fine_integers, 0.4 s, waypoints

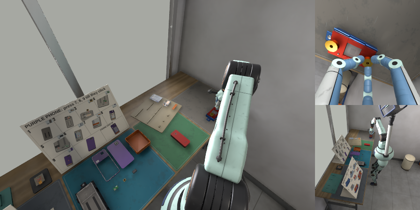R 220 -612 46, -1 1 -100, -4 -100 0, 18, tips 0 -17 146, 14 9 146, -14 10 145. Base. Camera 27 154 768, 50 -47 -72, -69 -73 0
22039,-61199,4618,-31361,592,184,1784,0,-1662,14608,1441,885,14573,-1431,960,14549,0,0,0

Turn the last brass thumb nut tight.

22006,-61168,4657,-27614,14936,107,281,0,-66,13807,-375,-212,13462,217,-390,13449,-1,3,0
